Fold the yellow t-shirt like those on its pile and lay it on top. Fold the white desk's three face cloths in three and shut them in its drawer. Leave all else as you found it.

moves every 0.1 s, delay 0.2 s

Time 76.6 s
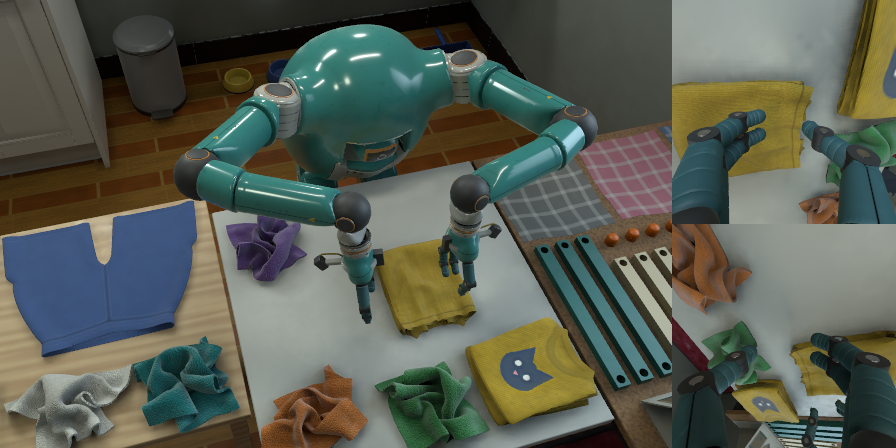C552 R518769418517597481503518598059t500461646i512537646m488537647e437720457 L569780440508598482528481406040t500529645i512472646m488472646e626723492

R468484516501510498500 L477498533501499494500
R470484515501510498500 L479500530501499493500
R472485513502512497500 L482505526502499493500
R474485511502513495500 L484510522502499494500
R478486509502512495500 L487515518502499495500
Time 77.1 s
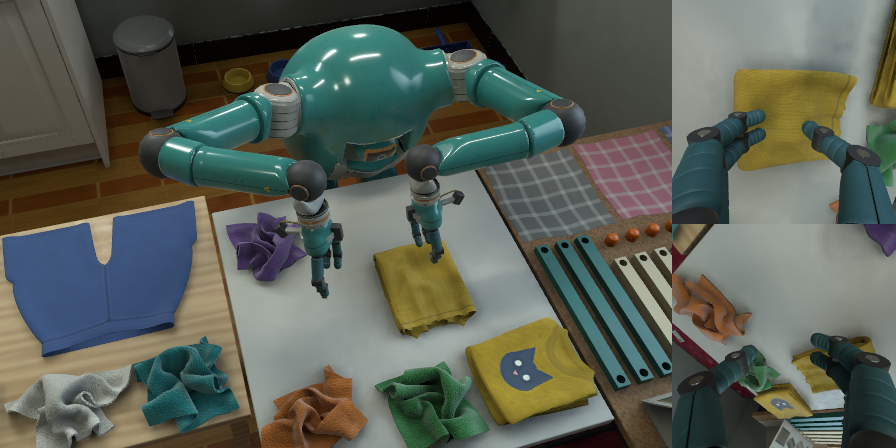C552 R502761426517596479521517596059t500461646i512537646m488537647e424719467 L558779457519597484527479406040t500529645i512472646m488472646e617718489

R482488507502510496500 L489516514501499496500
R487491505502508497500 L492515509501499497500
R491494504501506498500 L495511505501499498500
R495497502 L498506503
hold
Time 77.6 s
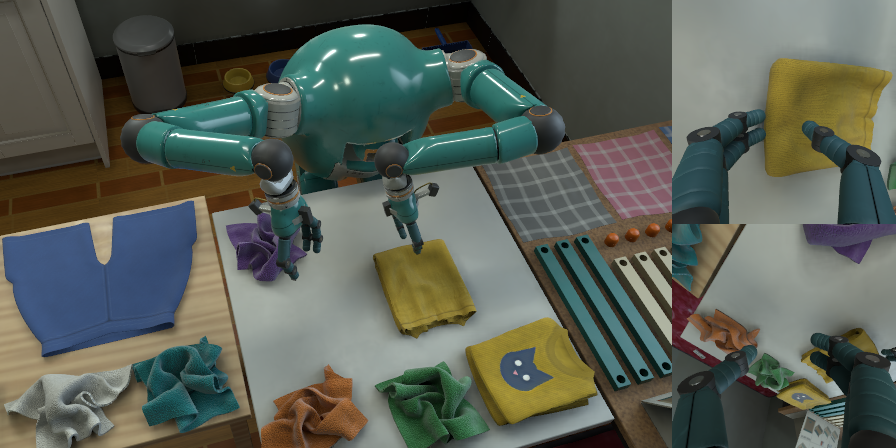C552 R490754430521595479542511590059t500461646i512537646m488537647e414720476 L551787466528595487527479406040t500529645i512472646m488472646e607720485

hold
hold
L500501500
L500503500
L500505500
L500505500
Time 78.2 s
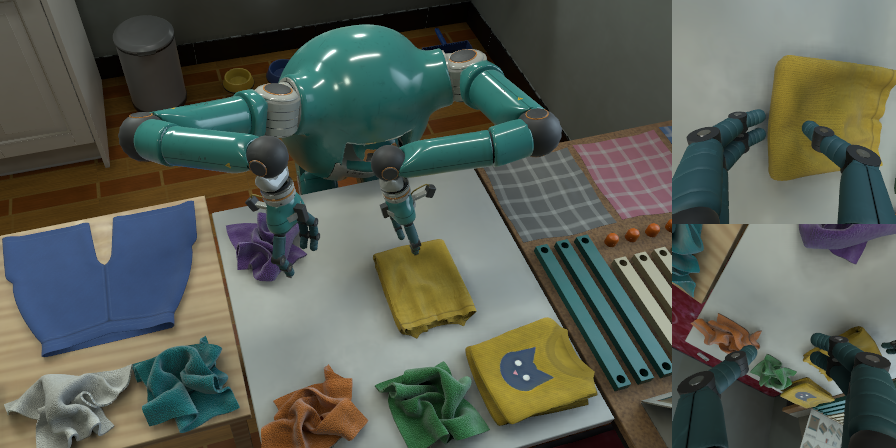C552 R489753431521595478545510589059t500461646i512537646m488537647e413720477 L550788466528595487528479406040t500529645i512472646m488472646e606720484

L500505500
L500505500
L500505500
L500505500
L500505500
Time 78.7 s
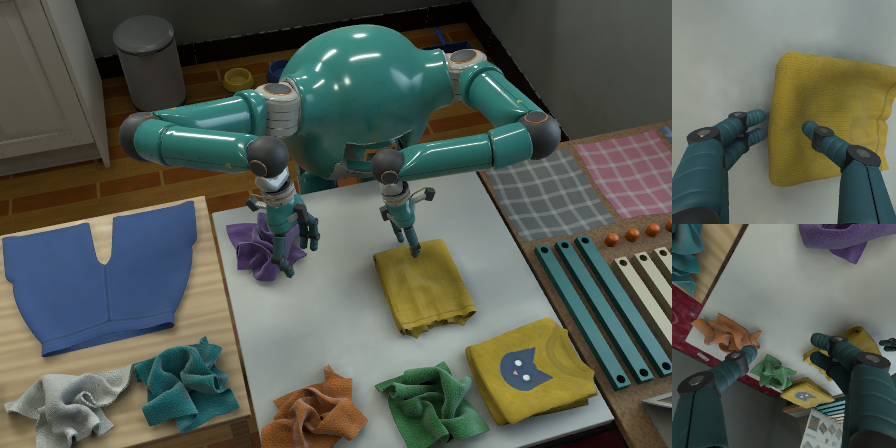C552 R489753430521595478544510589059t500461646i512537646m488537647e414720477 L550791466528595487528479406040t500529645i512472646m488472646e606722483

L500505500
L500505500
L500505500
L500505500
L500505500
